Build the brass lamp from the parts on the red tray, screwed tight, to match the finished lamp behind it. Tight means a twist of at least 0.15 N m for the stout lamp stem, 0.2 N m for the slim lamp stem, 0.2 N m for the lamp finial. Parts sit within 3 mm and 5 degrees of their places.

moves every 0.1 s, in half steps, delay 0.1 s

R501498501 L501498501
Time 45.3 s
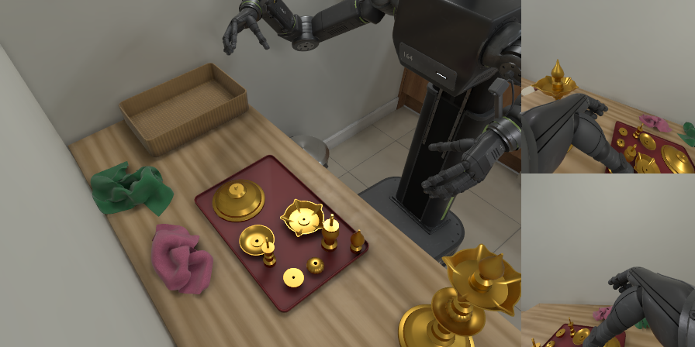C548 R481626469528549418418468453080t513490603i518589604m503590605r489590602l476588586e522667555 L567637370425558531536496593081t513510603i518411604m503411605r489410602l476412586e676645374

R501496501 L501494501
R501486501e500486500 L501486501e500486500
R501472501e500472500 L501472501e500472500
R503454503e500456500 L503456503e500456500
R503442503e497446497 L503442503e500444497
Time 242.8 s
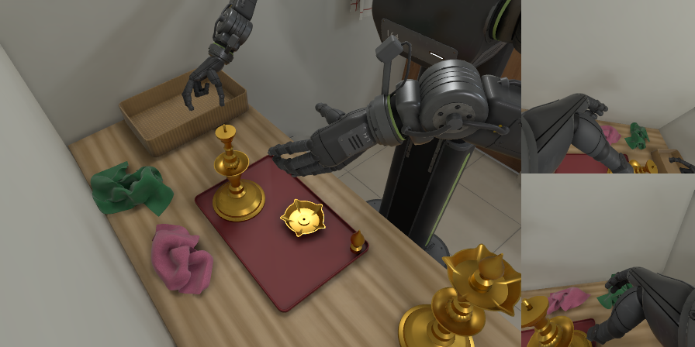C548 R452647440507577436401500488064t513501604i520577606m505577605r492534556l482533550e496594541 L502594354449551570571479567081t513510603i518411604m503410605r489410602l476412586e613589328

L465496522452510493500e447430508
L474494513456508492500e457436510
L479494506461506493500e464442512
L486494502468502495500e474452511
L492494500475502496500e481464509
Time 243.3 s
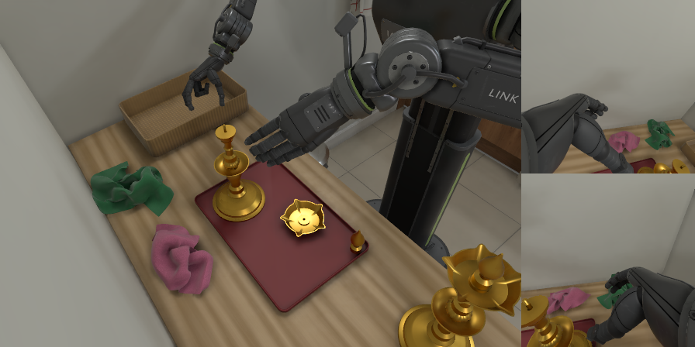C548 R452647440507577436401500488064t513501604i520577606m505577605r492534556l482533550e496594541 L495594357457574552575497567081t513510603i518411604m503410605r489410602l476412586e605576330

L496496498
L499498499492500500500
hold
hold
hold
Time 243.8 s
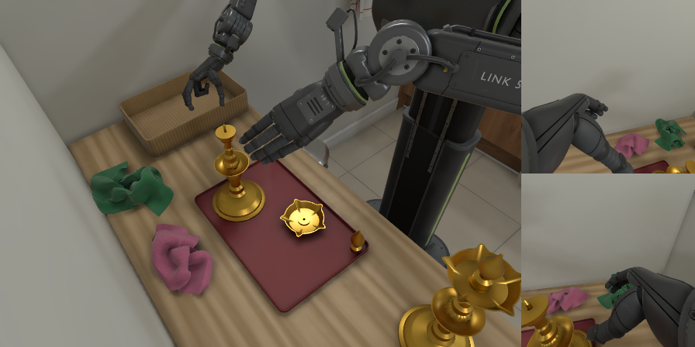C548 R452647440507577436401500488064t513501604i520577606m505577605r492534556l482533550e496594541 L495594356457576548575500566081t513510603i518411604m503410605r489410602l476412586e604573330

hold
hold
hold
L506500497
hold
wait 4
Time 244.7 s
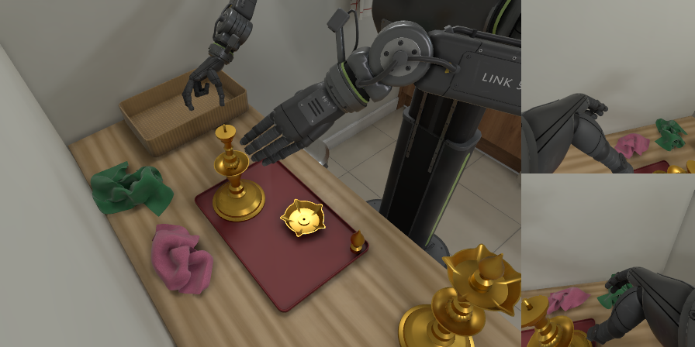C548 R452647440507577436401500488065t513500604i520578606m505578605r492534556l482533550e496594541 L495594356457576548575500566081t513510603i518411604m503410605r489410602l476412586e604573330

Rt500498500i499503500m500501500r500500502
Rt500495500i498507500m499505500r500497512l501498507
Rt500491499i498509499m499509500r498512536l500503526
Rt500491499i498508499m498510500r498539544l497526540
Rm499507500r498552532l493552529
Rm499504500r500541511l494550509
Rr500520500l499527496
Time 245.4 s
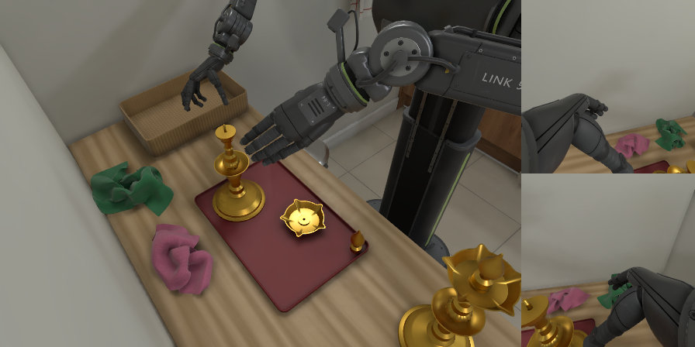C548 R452647440507577436401500488080t513490603i518588605m504589605r490579604l476577591e496594541 L495594356457576548575500566081t513510603i518411604m503410605r489410602l476412586e604573330

Rr500511498l500510495
R504498502501498501500t500503501i500496501m500496500r500499499l500495502
R508500500504492507500t500509501i500491501m500491500r500491499l500490503
R520506498507482516500t500511501i500490500m500488500r500489500l500488503
R540518493508474523500t500512500m500488500r500489500l500488500
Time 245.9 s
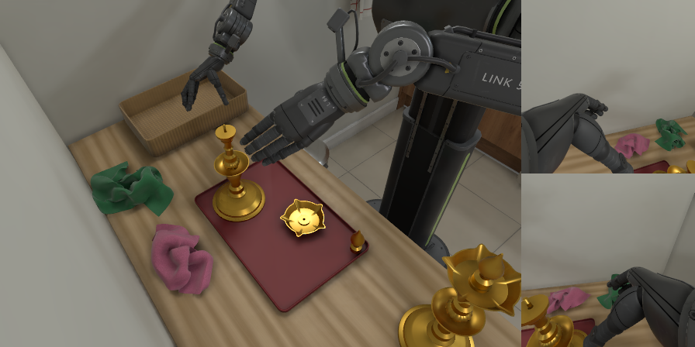C548 R452647440507578437401498485073t513496605i517579607m503583605r490580602l477573592e496594541 L495594356457576548575500566081t513510603i518411604m503410605r489410602l476412586e604573330

R561532489508470529500t500511500i500498498m500488500r500488500
R578544484503466530500t500511500i500495499m500488500r500489500l500492499 L504498502
R591552480499466531500t500512500i500489500m500488500r500488500
R597558475496464531500t500511500i500489500m500488500r500488500l500495500
R600560469496464531500t500510500i500489500m500488500r500490500l500495500
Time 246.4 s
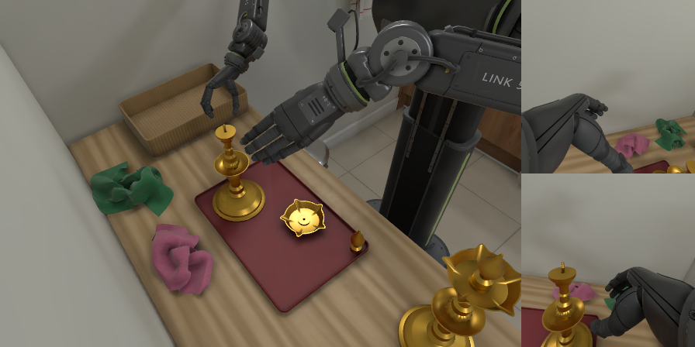C548 R466655438504581441409478464040t513513605i517568606m503564606r490563602l477560592e496598541 L495594356457576548575500566081t513510603i518411604m503410605r489410602l476412586e604573330

R597558466496462531500t500510500i500488500m500494500
R593556465499464531500t500504500i500494500m500495500r500497500
R589556463499464531500t500504500i500494500
R587556462499464531500t500504499i500497499m500497499e486554461
R585556461499464531500t500501500i500498500m500499500
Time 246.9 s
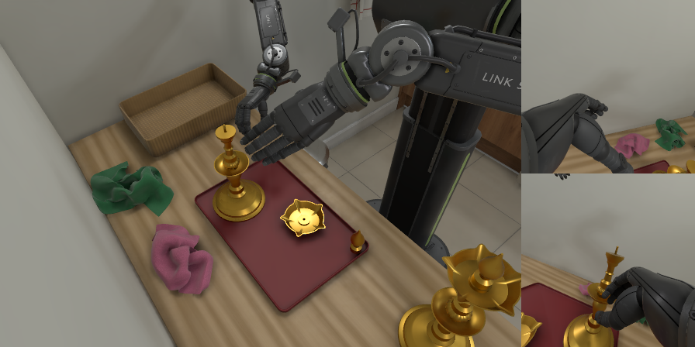C548 R487669429501581441431458441017t513524605i517554605m503554605r490554602l477556592e494609535 L495594356457576548575500566081t513510603i518411604m503410605r489410602l476412586e604573330

R583556460500464533500t500501500
R583560460500464533500
R583564460500466533500
R582568461498466532500
R580574460496466534500e507570441
